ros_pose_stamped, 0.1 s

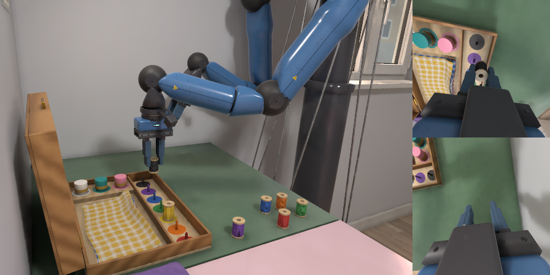R 410 -210 147, 46 0 -89, 0 -100 0, 38. L 546 12 93, 0 1 -100, -100 0 0, 26. Base. Camera 814 795 410, -46 -84 -29, -88 47 5
right_pose: {position: {x: 0.4096, y: -0.2096, z: 0.1473}, orientation: {x: 0.972, y: -0.001, z: 0.235, w: 0.000}}
right_gripper: {position: 0.0382}
left_pose: {position: {x: 0.5458, y: 0.0124, z: 0.0931}, orientation: {x: -0.707, y: 0.707, z: 0.005, w: 0.002}}
left_gripper: {position: 0.0256}
base: {forward: 0.0000, left: 0.0000, turn_left: 0.000}

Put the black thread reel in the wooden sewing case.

right_pose: {position: {x: 0.4095, y: -0.2095, z: 0.1473}, orientation: {x: 0.972, y: -0.001, z: 0.235, w: 0.000}}
left_pose: {position: {x: 0.5601, y: -0.0162, z: 0.0887}, orientation: {x: -0.707, y: 0.707, z: 0.001, w: 0.002}}
left_gripper: {position: 0.0197}
